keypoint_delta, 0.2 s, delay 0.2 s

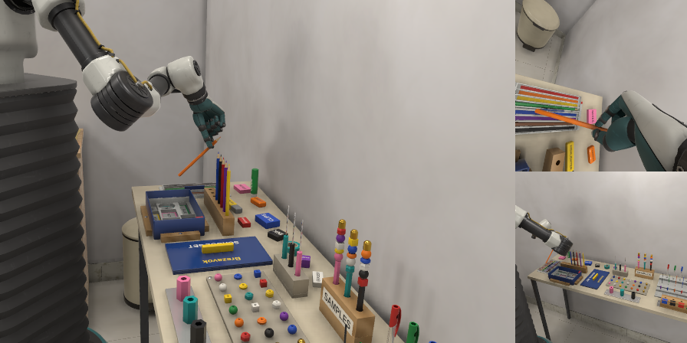R -116 339 1353, 28 93 -23, 26 16 95, 0, tips 15 37 124, 16 55 126, 6 44 63, -10 41 57, -22 41 52. Base. Camera 494, 2 29 96, 100 -5 0

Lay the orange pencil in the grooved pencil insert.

R543560524412516536399512538t501512496i502489496m500501499r499502499l500501499 B500500500
